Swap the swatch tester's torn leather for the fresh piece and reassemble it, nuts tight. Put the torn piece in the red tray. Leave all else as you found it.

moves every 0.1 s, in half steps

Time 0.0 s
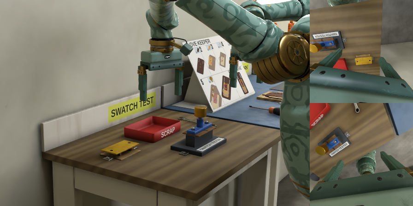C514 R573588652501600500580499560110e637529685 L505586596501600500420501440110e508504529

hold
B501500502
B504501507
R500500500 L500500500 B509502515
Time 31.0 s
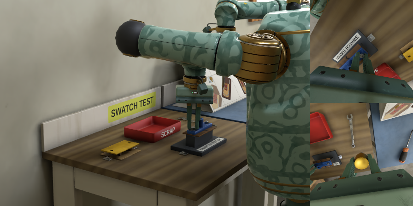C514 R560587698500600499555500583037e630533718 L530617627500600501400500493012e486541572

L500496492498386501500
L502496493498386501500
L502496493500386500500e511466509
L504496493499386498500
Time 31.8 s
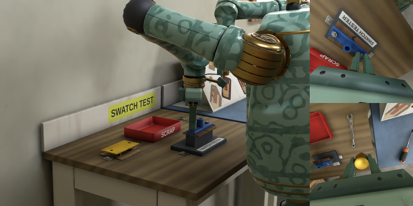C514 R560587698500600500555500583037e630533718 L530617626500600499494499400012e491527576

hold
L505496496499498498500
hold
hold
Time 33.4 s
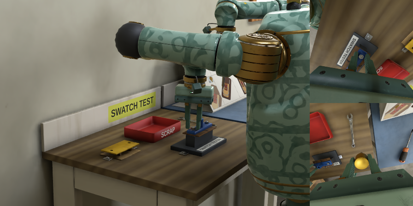C514 R560587698500600500555500583037e630533718 L530616626500600499406500535021e486542572

L502498499500616500500
L499500498500614500500
L499500498500612500500
L501500498498612501500e501538496
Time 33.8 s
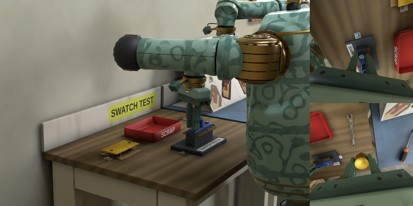C514 R560587698500600500555500583037e630533718 L530616626500600500462501593021e485550570

L502498499499614502500
L500500500500614500500
L502500499500614500500
L499500498500614500500
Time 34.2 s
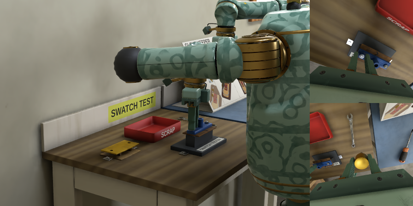C514 R560587698500600500555500583037e630533718 L530616626500600500543500590021e485557570

L501500498500612500500e506538498
L501500498500614500500
L500500500500614500500
L500498500500614500500
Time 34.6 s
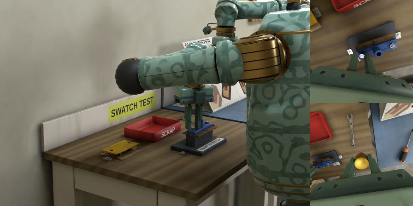C514 R560587698500600500555500583037e630533718 L530616626500600500595500530021e486565569

L502500499498614501500e510538499
L501500498498612501500
L499500498500596500500
L500500500500572500500
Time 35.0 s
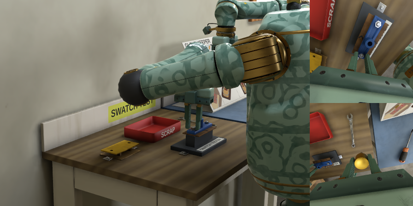C514 R560587698500600500555500583037e630533718 L530616626500600499591500457021e488572568

L502500499500538500500
L502498499500514500500
hold
hold
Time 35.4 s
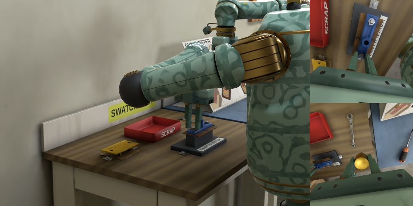C514 R560587698500600500555500583037e630533718 L530616626500600499585500447021e488573568

L501500498500490500479
L501500498500476500500
L502500499500446500500e496488501
L502500499500418500500
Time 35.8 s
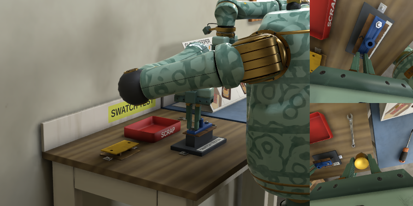C514 R560587698500600500555500583037e630533718 L530616626500600499596500473012e488571568

L502500499501400502500
L500498500501392502500
L500498500502386501500e492468502
L500498500502386501500
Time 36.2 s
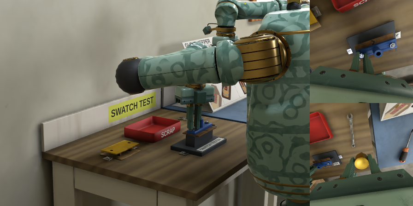C514 R561587698500600500555500583037e630533718 L531616626500600500587500549012e486564569

L498498499501386502500
L498498499501386502500
L498498499501386502500
L498498499501386502500e497470503
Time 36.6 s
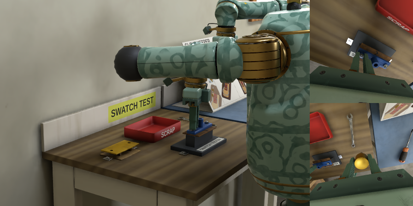C514 R561587698500600500555500583037e630533718 L531616626500600499523500597012e485556570

L498498499501386502500
L497498497501386502500
L497498497501386502500
L496498495501386502500
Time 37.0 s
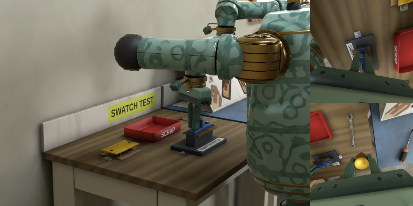C514 R561587698500600500555500583037e630533718 L531616627500600500443500582012e485550571

L496498495500386500500
L498498494500386500500e503468503
L498498494501386502500
L498498494500386500500
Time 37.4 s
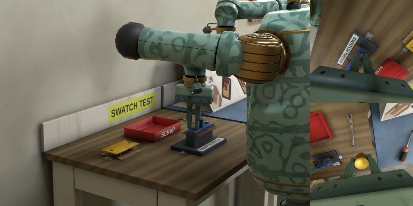C514 R560587698500600500555500583037e630533718 L530616627500600500401500514012e486543572

L500498494500388500500
L500498494498386501500
L502498493498386501500
L502498493500386500500e511466509
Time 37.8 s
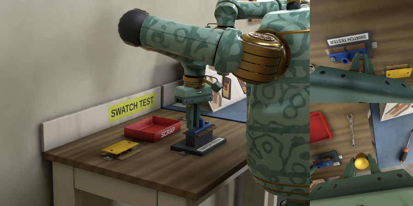C514 R560587698500600500555500583037e630533718 L530616627500600500423500436012e488534574

L502498493500386500500
L505498494500392500500
L505498494499406498500
L505498496499428498500
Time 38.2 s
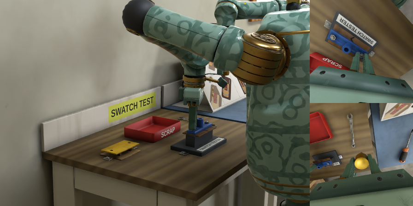C514 R560587698500600500555500583037e630533718 L530616626500600500486500401012e490527576

L505498496500460500500
hold
hold
hold
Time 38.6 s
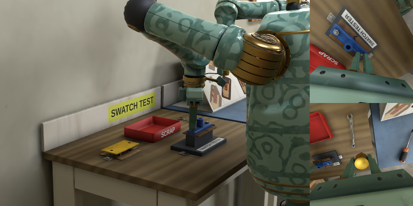C514 R560587698500600500555500583037e630533718 L530616626499600500498500400012e491525576

L505498496499512498510
L505498496499526498509
L505498496500554500500
L502498499500582500500e487530491
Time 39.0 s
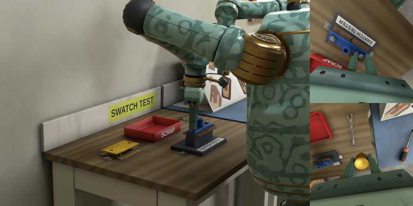C514 R561587698500600500555500583037e630533718 L530616626500600500471500404021e490527576

L500500500498600501500
L500500500498610501500
L499500498500612500500
L501500498500614500500
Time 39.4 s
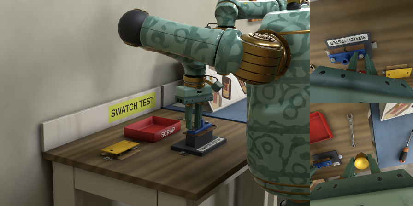C514 R560587698500600500555500583037e630533718 L530616626500600500411500454021e488535574

L501500498500614500500e488542489
L502500499498614501500
L500500500498614501500
L500500500500614500500
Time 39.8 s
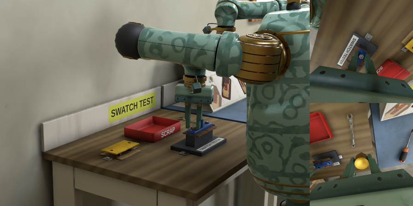C514 R560587698500600500555500583037e630533718 L530616626500600499406500535021e486542572

L501498498500614500500
L501498498500614500500
L502500499500614500500e498538494
L500500500500614500500
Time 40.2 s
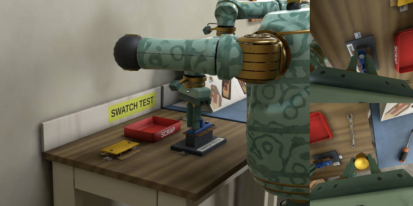C514 R560587698500600500555500583037e630533718 L530616626501600500462501593021e485550571

L499500498501614502500
L499500498501614502500e501536496
L502500499498614501500
L502500499498614501500
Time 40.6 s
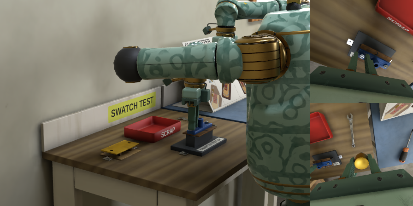C514 R560587698500600500555500583037e630533718 L530616626500600499543501590021e485557570

L500500500500614500500e505538496
L499500498500612500500
L499500498500614500500
L501498498500614500500
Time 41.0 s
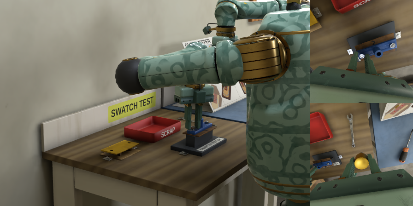C514 R560587698500600500555500583037e630533718 L530616626500600500596500529021e486564569

L502500499500614500500e510540497
L502500499500610500500
L501500498498596501500
L499498498500572500500
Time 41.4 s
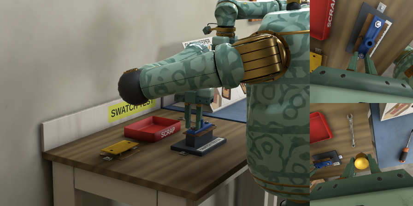C514 R560587698500600500555500583037e630533718 L530616626500600499590500457021e488571568

L502500499500540500500
hold
hold
hold
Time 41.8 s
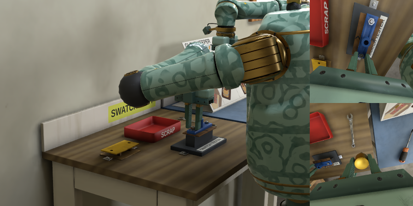C514 R560587698500600500555500583037e630533718 L530616626500600500585500447021e488573568

L500498500500490500479
L500498500500476500500
L501498498500450500500e498492501
L501498498500424500500
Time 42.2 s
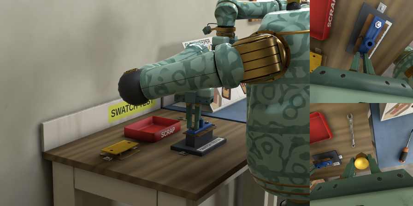C514 R560587698500600500555500583037e630533718 L530616626500600499596500471012e488571568

L502498499502404499500
L500498500502394501500
L500498500501392502500
L500496500500390500500
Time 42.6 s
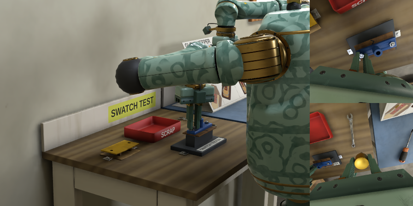C514 R560587698500600500555500583037e630533718 L531616626500600499589500545012e486564569

L498496499500390500500e494468502
L498496499501390502500
L498496499501392502500
L498496499501390502500
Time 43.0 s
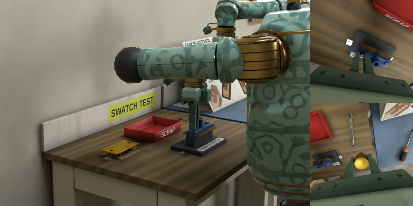C514 R561587698500600500555500583037e630533718 L531616626501600499530500595012e485557570

L498496499501390502500
L497496497501390502500e499468502
L497496497501390502500
L497494497501392502500
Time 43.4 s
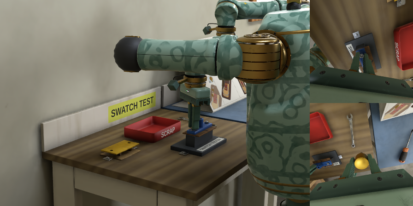C514 R561587698500600500555500583037e630533718 L531616627501600500452501588012e485551571

L496494495501392502500
L496494495501390502500
L498494494501390502500
L498494494500392500500e506466507
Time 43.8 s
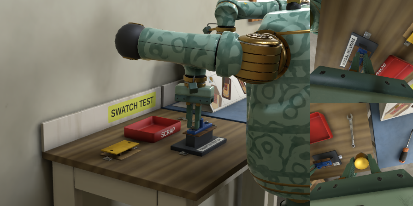C514 R560587698500600500555500583037e630533718 L530616627500600500404500527012e486543572

L500494494500392500500
L500494494498390501500
L500494494500392500500
L502494493500392500500
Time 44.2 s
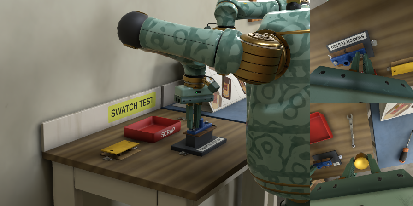C514 R560587698500600500555500583037e630533718 L530616627500600500413500451012e487536573

L502492493500392500500
L503492495499394498500e513466509
L503492495499410498500e510474505
L505492494500432500500
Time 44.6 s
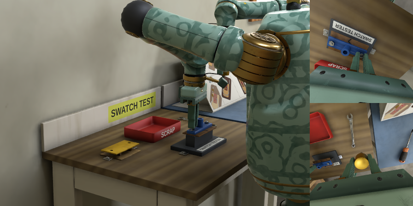C514 R560587698500600500555500584037e630533718 L530615626500600500466500406012e490529575

L503498497500462500500
L503500497500486500500
hold
hold
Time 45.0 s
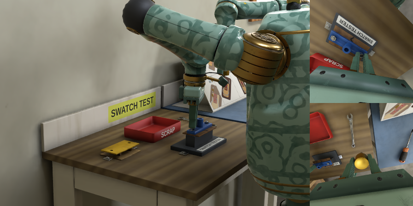C514 R560587698500600500555500583037e630533718 L530615626499600500477500403012e490527575

L499486498498506499500
L491476498498514499500
L470480503500540500500
L450496506500568500500
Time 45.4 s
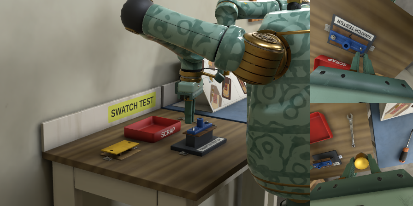C514 R561587698500600500555500583037e630533718 L526612627500600500458500409012e489526573

L442514509500592500500
L442526509500604500500
L448532507499610502500
L452536506499612502500
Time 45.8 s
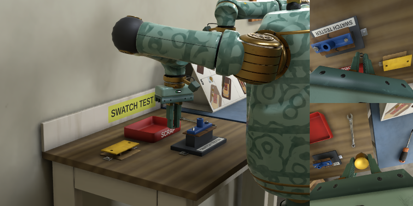C514 R560587698500600500555500583037e630533718 L514618629500600499407500463012e484538567

L456544507501612502500
L462550505500608500500
L471552502500586500500
L482552501501562502500
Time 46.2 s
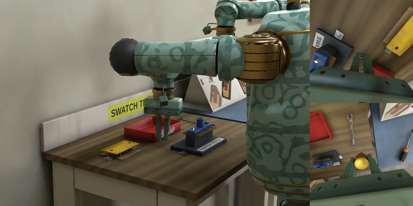C514 R560587698500600500555500583037e630533718 L507628630501600499405501531012e483552565

L492542500501534502500
L498528501
L500514500500502500500
hold
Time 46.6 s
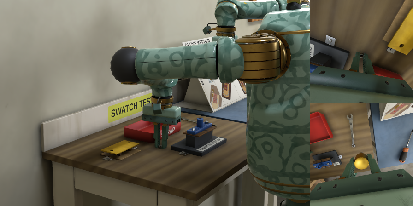C514 R560587698500600500555500583037e630533718 L506633630500600499408500540012e483557565

hold
L501500498500500500512
hold
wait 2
L502496499
